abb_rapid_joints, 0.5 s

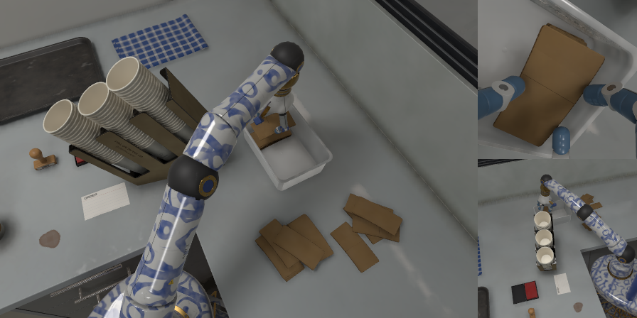R joints -1 51 -31 40 32 89 -65, 678 -75 105, 11 12 -99, 67 72 16, 57, tips 0 -42 147, 26 20 145, -27 20 145. Torso joints 461. Base. Camera 114 -208 831, 48 20 -86, 35 -94 -3
MoveAbsJ [-0.8,50.7,-31.1,39.9,31.9,89.5,-65.5], vmax, fine, tool0;
g_MoveTo 56.6;
Set_thumb [0.0,-41.6,146.5];
Set_index [26.5,20.1,144.8];
Set_middle [-27.2,20.5,145.1];
Set_torso [460.8];
Set_base [0.0,0.0,0.0];

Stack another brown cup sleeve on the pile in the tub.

MoveAbsJ [-2.1,52.0,-29.2,48.6,32.9,79.2,-68.1], vmax, fine, tool0;
g_MoveTo 41.6;
Set_thumb [0.0,-31.8,144.8];
Set_index [23.8,13.6,143.5];
Set_middle [-23.9,14.2,143.8];
